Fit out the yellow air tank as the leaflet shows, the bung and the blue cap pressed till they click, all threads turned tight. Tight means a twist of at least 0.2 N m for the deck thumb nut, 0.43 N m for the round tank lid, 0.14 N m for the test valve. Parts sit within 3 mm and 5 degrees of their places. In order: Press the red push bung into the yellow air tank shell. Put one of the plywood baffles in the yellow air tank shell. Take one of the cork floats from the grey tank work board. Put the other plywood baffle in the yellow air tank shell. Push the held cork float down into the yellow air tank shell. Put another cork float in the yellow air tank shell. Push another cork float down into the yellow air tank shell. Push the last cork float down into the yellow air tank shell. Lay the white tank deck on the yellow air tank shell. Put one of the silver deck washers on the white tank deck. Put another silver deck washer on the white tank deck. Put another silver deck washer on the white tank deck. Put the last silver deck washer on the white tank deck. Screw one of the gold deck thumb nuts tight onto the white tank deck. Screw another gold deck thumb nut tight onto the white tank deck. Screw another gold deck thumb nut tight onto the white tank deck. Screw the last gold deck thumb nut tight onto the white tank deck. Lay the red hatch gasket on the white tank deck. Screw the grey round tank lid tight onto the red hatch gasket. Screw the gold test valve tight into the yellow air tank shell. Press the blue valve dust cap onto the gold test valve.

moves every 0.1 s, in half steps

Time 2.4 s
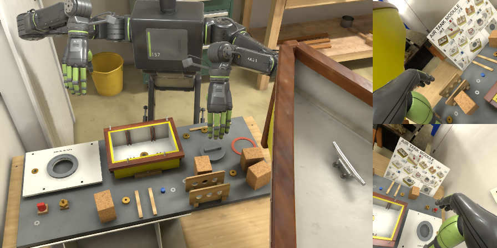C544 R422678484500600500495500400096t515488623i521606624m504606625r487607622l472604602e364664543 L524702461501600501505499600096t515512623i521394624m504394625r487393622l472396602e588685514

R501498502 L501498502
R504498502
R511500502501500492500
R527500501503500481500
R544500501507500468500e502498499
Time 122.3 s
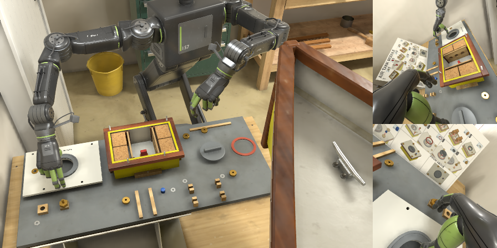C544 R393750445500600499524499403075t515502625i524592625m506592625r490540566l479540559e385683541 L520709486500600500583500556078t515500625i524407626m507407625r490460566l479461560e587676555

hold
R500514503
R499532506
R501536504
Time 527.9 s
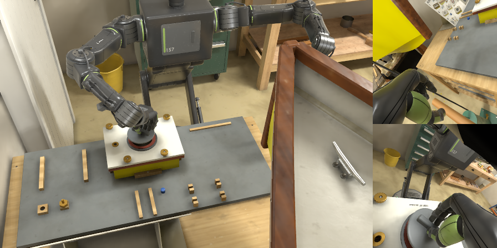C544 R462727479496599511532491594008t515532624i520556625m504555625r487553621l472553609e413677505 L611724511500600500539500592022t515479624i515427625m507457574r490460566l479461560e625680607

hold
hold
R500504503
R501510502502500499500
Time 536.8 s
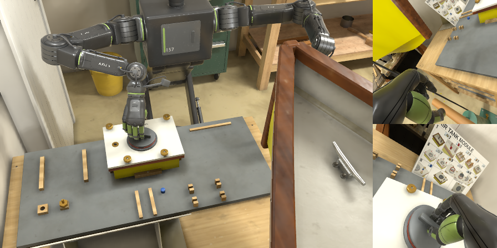C544 R462734478501600500493500400009t515534625i520558626m504557625r488555622l473552609e389672520 L611724511500600500539500592022t515479624i515427625m507457574r490460566l479461560e625680606

R495504503500616500500
R496504505500616500500e598482444
R497504507501616502500i500486495e604464457
R496504505501616502500e600450472
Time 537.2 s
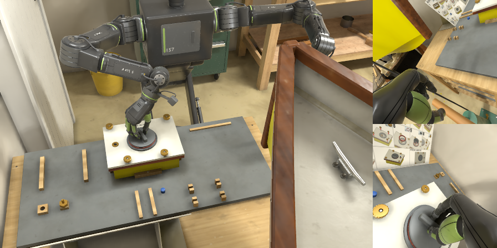C544 R462734478501600500414501448009t515534625i520558626m504557625r488555622l473552609e409667508 L611724511500600500539500592022t515479624i515427625m507457574r490460566l479461560e625680606

R498504504501602502500e583458483
R498504504501582502500t501521492i500487495e558480489
R498502504500552500500t500510497i500494498m500498499r500498499
R498502504502522499500t500499500i499500500m500501500r500501500
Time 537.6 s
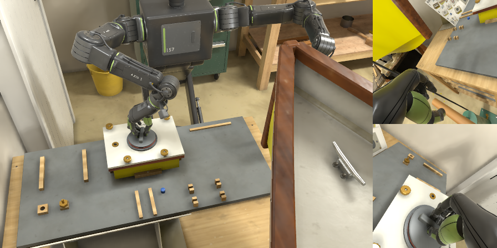C544 R462734478500600499400500496010t514533625i521558626m503558625r487556622l473552609e421661506 L611724511500600500539500592022t515479624i515427625m507457574r490460566l479461560e625680606

R498502504502506499500t500498500i499503500m500502500r500502500l500503500
Rt500496500i499505500m500504500r500504500l500505500
Rt500489499i500514499m500513499r500511499l500517500
Rt501491500i500515499m500511500r501511499l499514501
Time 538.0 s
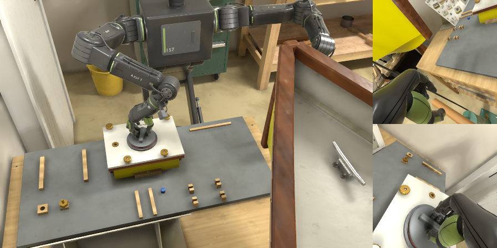C544 R462734478500600500400500497026t514525624i520566625m503567625r487564622l472564609e422661506 L611724511500600500539500592022t515479624i515427625m507457574r490460566l479461560e625680607

Rt501495500i501514499r500510499l500509500
Rr500505500l500506500
Ri501500500m501501500
Ri500495501
